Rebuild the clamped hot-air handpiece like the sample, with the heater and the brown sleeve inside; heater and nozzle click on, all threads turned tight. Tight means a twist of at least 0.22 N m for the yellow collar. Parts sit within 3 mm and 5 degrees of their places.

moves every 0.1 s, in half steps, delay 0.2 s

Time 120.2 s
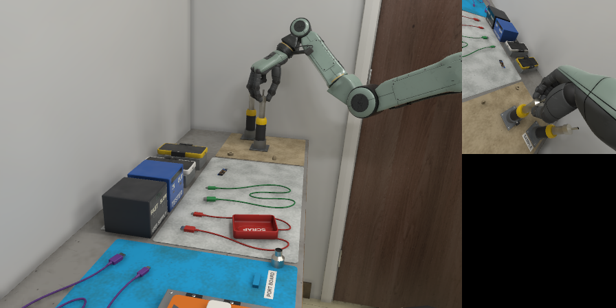C520 R528567582496600503405497469016t518538648i530573649m509574649r486552568e607560544

R502502499
R502504499
hold
R500506500
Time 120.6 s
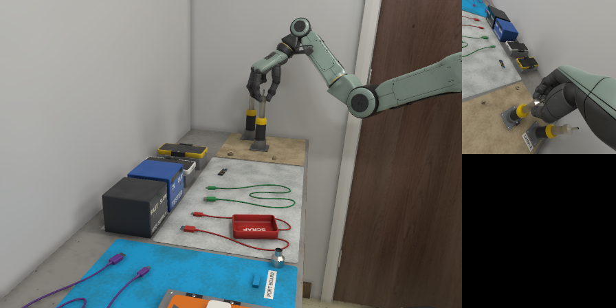C520 R528567581496600503405497469016t519538648i530573649m509574649r486552568e607560544

R499508498
hold
R502504499
Rt503520494
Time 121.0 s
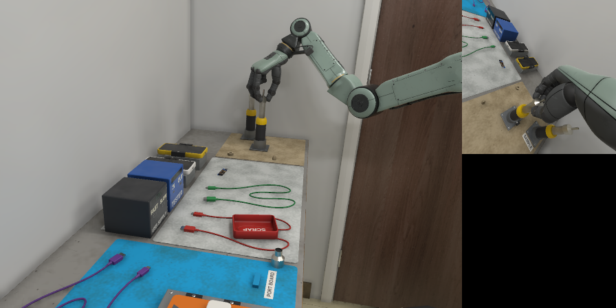C520 R528567581496600503405497469016t519538648i530573649m509574649r486552568e607560544

R499504498
hold
hold
R500506500
R499504498
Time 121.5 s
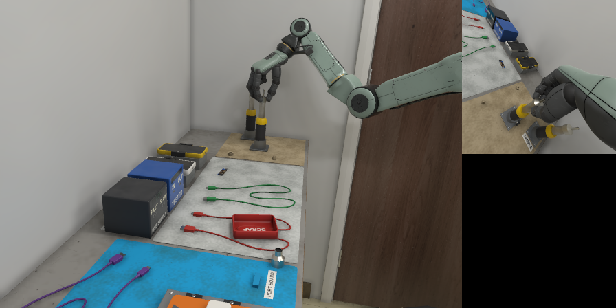C520 R528567581496600503405497469016t519538648i530573649m509574649r486552568e607560544

R501502496
hold
R499504498
R499506498
hold
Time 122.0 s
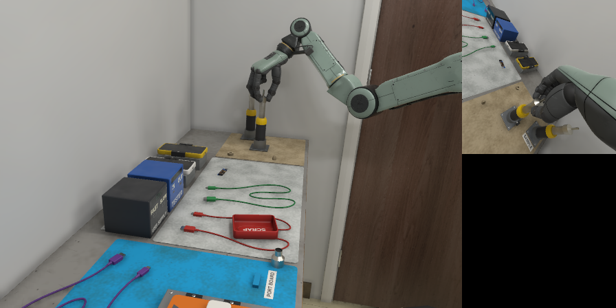C520 R528567581496600503405498470016t519538648i530573649m508574649r486552568e607560544

R500508500
R499506498
R499504496
hold
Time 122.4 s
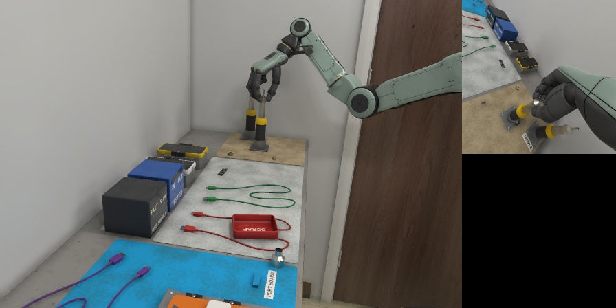C520 R528567581496600503405497469016t519538648i530573649m508574648r486552568e607560544

hold
R498504499
hold
hold
R496502495
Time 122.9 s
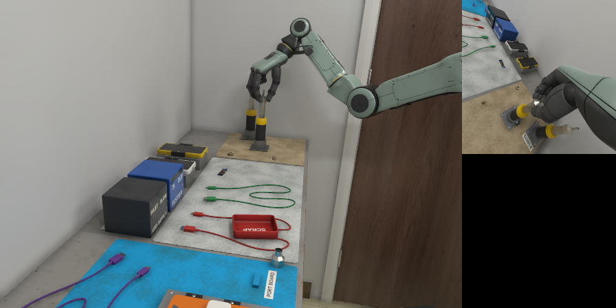C520 R528567581496600503405498470016t519538649i530573649m508574648r486552568e607560544

R497502497
R498504501
hold
R498506501
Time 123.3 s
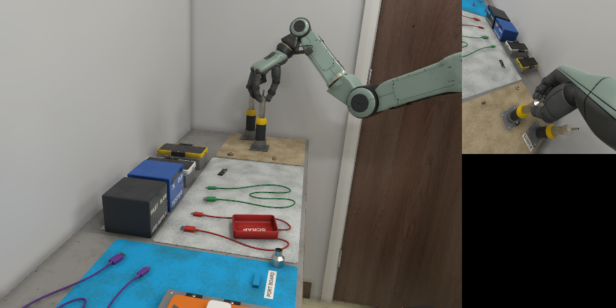C520 R528567581497600503405498470016t519538649i530573649m509574648r486552568e606560544

hold
R498506499
R495504497
R494504495
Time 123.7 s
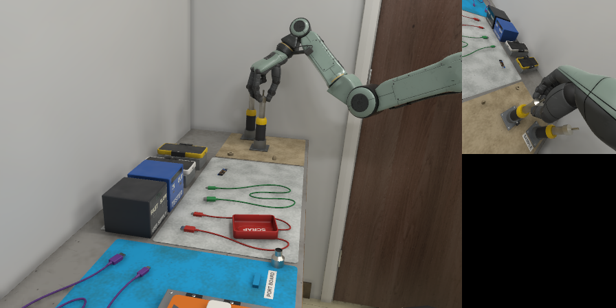C520 R528567581497600503405498469016t520538649i530573649m509574648r486552568e606560544

R493502496
R493500498
R496500499
R498504501
hold
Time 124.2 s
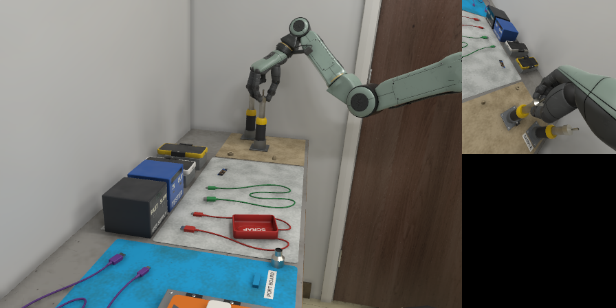C520 R527567581497600503405498470016t520537649i530573649m509573648r486552568e606560544

R498506499
hold
R496504499
R492504500
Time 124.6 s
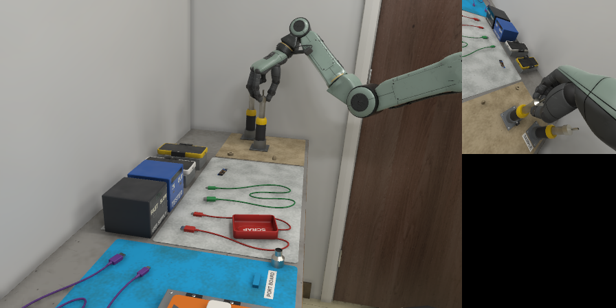C520 R527567581497600503405498469016t520538649i530573649m509573648r486552568e606560544

R492502500
R492500500
R496500501
R498502501
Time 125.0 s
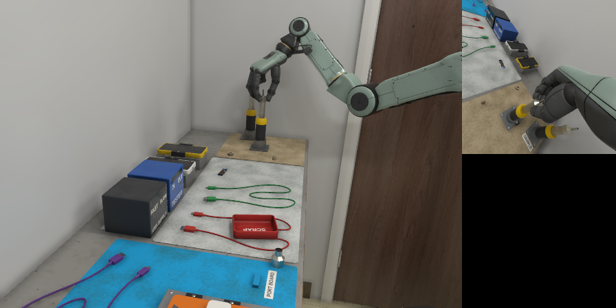C520 R527567582497600503405498469016t521537649i530573649m509572648r486552568e606559544

R498506499
hold
R498506499
R496506501
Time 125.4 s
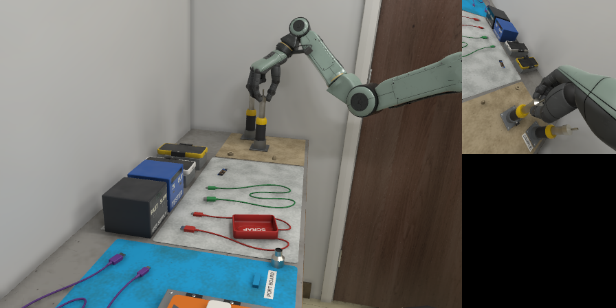C520 R527567582497600503405498469016t521537649i530573649m509573648r486552568e606559544

R497504503
R496502501
hold
R498504499
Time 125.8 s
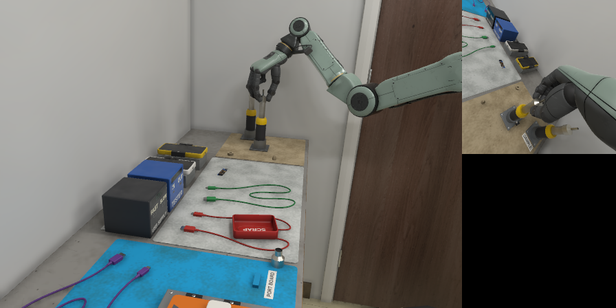C520 R527567582497600503405498469016t521537649i530573649m509573648r486552568e606559544

R498506499
hold
R498508501
R499506502t499521494m499489496
R499504502
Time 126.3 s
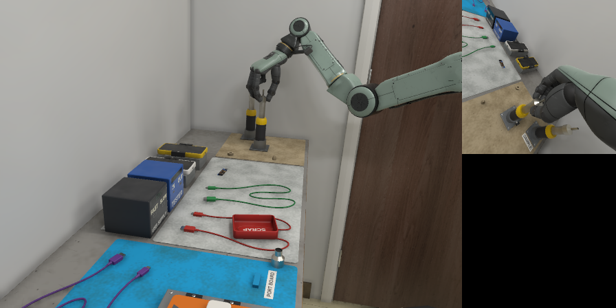C520 R527567582497600503405498469016t521537649i530573649m509573648r486552568e606559544

hold
hold
R498506501
hold
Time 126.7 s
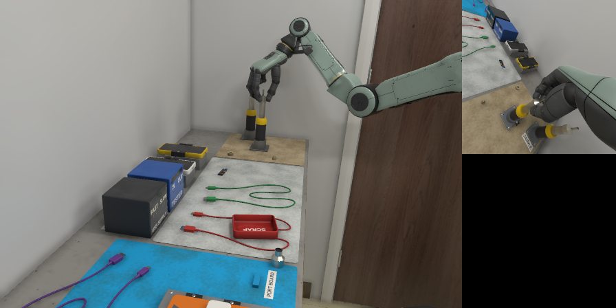C520 R527567582497600503405498469016t521538649i530573649m508573649r486552568e606559544

hold
R498510501
R498514501
R498518501
R498520501t499515495i499496499m500491496
Rt500505499i500498500m500497499
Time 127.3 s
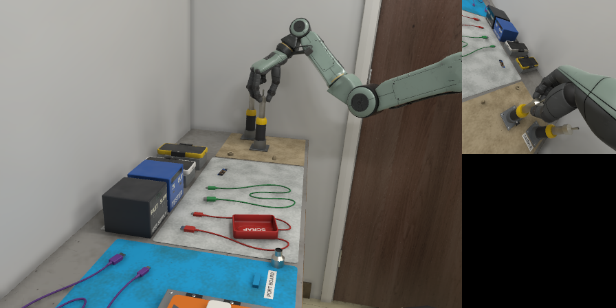C520 R528568582496600503405498469016t520538649i530573649m508573649r486552568e607560544

Rt500499500i500501500m500501500
hold
Ri500501500m500501500
R498502501t500499500i500501500m500501500
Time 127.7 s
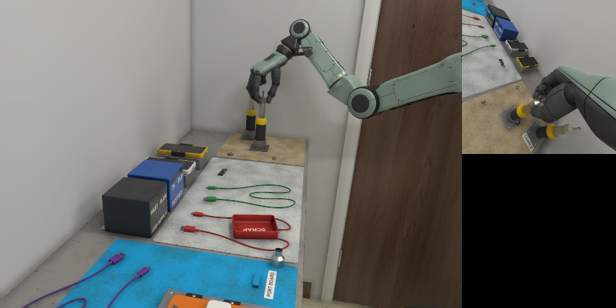C520 R527569582496600503405497469018t520537649i531574650m508574649r486552568e607561544

Rt500498500i500503500m500503500
Rt500498500m500503500
Rt500498500m500502500
Rr500499502
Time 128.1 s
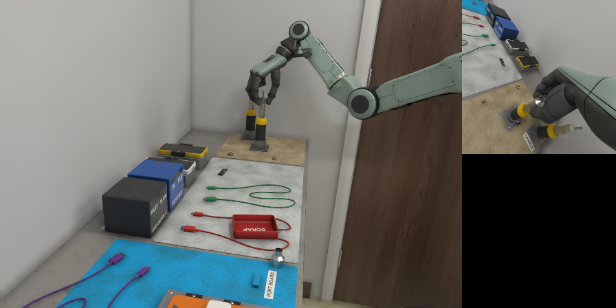C520 R527570582497600503405498469022t520535649i531576649m508576649r486552568e607561544

Rr500498506
R500496500t499500500m500501501r500497508
R500492500r500498508
R500484500i500501501r500499506
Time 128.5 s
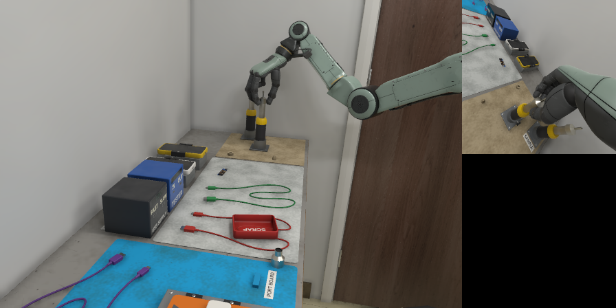C520 R527570582497600503405498469026t520533649i531578649m508578649r486550571e607561544

R499476498t500504499i500500501m500499500r500500504
R499474498t500507499i500496500m500495500
R501478498i500494500
Rt500499500i500494500m500495500
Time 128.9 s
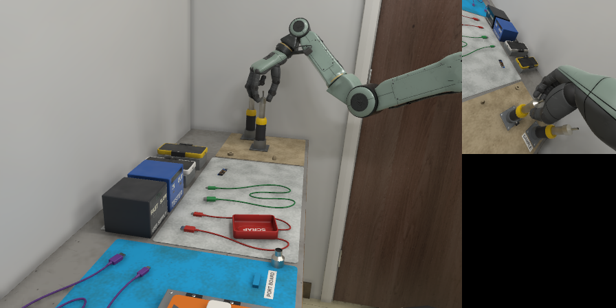C520 R527567582497600503405498469026t519533649i531579650m508578650r487548579e606559544

Rt500497500i500495500m500495500
R500504500i500494500m500495500
R500506500t500502500i500498500m500499500
R500512500t501509498i499496498m500498498r500500499
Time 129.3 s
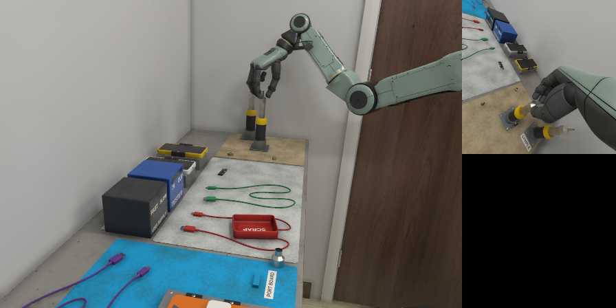C520 R527564581497600503405498469017t519536649i531572650m508572650r486549579e606558545

R500520500t501517496i499494497m499494497r500500496
R502526501t502520494i498491497m499492497
R504530501r500500496
R504536501r500500497
